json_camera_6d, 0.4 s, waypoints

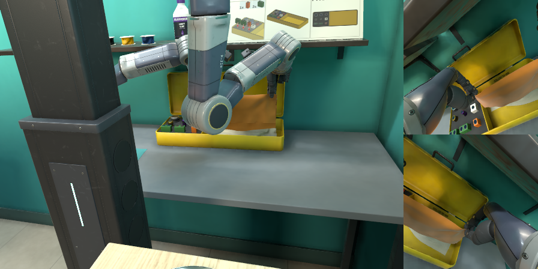R 241 -147 1010, 5 78 62, 21 -62 76, 0, tips 14 34 124, 22 47 124, 6 48 125, -10 43 56, -22 41 51. L 39 -153 1058, 18 79 59, -21 62 -76, 0, tips 11 -41 122, 24 -46 124, 6 -52 123, -10 -43 56, -22 -42 51. Base. Camera 480, -6 -92 -39
{"right": {"position": [0.241, -0.147, 1.010], "rotation": [-0.977, -0.094, 0.190, 0.208, -0.617, 0.759], "gripper": 0.000, "thumb": [0.014, 0.034, 0.124], "index": [0.022, 0.047, 0.124], "middle": [0.006, 0.048, 0.125], "ring": [-0.010, 0.043, 0.056], "little": [-0.022, 0.041, 0.051]}, "left": {"position": [0.039, -0.153, 1.058], "rotation": [0.962, -0.011, -0.275, -0.209, 0.618, -0.757], "gripper": 0.000, "thumb": [0.011, -0.041, 0.122], "index": [0.024, -0.046, 0.124], "middle": [0.006, -0.052, 0.123], "ring": [-0.010, -0.043, 0.056], "little": [-0.022, -0.042, 0.051]}, "base": [0.000, 0.000, 0.000]}

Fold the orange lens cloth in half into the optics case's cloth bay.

{"right": {"position": [0.241, -0.147, 1.010], "rotation": [-0.977, -0.094, 0.190, 0.208, -0.617, 0.759], "gripper": 0.000, "thumb": [0.016, 0.052, 0.118], "index": [0.021, 0.041, 0.121], "middle": [0.005, 0.040, 0.121], "ring": [-0.010, 0.043, 0.056], "little": [-0.021, 0.041, 0.051]}, "left": {"position": [0.038, -0.153, 1.057], "rotation": [0.962, -0.011, -0.274, -0.209, 0.618, -0.758], "gripper": 0.000, "thumb": [0.016, -0.051, 0.119], "index": [0.020, -0.038, 0.121], "middle": [0.006, -0.052, 0.122], "ring": [-0.010, -0.043, 0.056], "little": [-0.021, -0.042, 0.051]}, "base": [0.000, 0.000, 0.000]}
